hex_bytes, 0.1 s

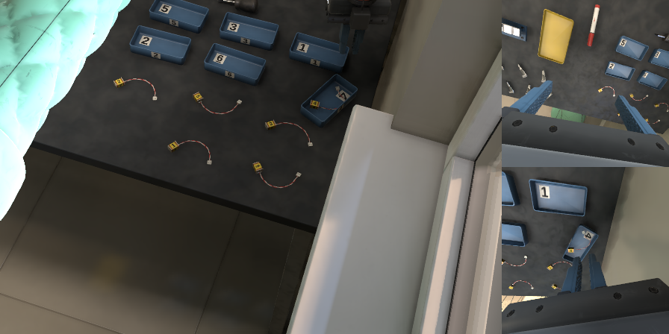R 261 1046 937, 1 99 -14, 100 -1 2, 14. L -267 904 1064, 0 100 0, 97 0 -22, 110. Camera 1192, 6 85 53, 100 -7 0

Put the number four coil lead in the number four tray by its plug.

7FF801800800800800DFB800801800800800800000
